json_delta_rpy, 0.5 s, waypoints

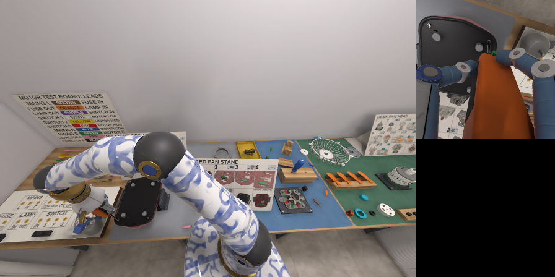R 302 470 1029, 2 1 -100, 45 89 1, 35, tips 0 -19 144, 29 6 145, -21 17 144. Base. Head -15 45. Camera 19 131 1612, 68 -18 -71, -26 -97 0

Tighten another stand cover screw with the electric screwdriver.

{"arm": {"position": {"x": 0.3, "y": -0.3, "z": 6.0}, "rotation": {"roll": -0.1, "pitch": -0.1, "yaw": 3.5}, "grip": 0.14, "thumb": {"thumb_x": 0.0, "thumb_y": 21.0, "thumb_z": -11.9}, "index": {"index_x": -38.5, "index_y": -9.5, "index_z": -20.0}, "middle": {"middle_x": 24.9, "middle_y": -20.9, "middle_z": -17.1}}, "base": {"forward": 0.1, "left": -0.6, "turn_left": 0.0}, "head": {"pan": 0.2, "tilt": 0.0}}
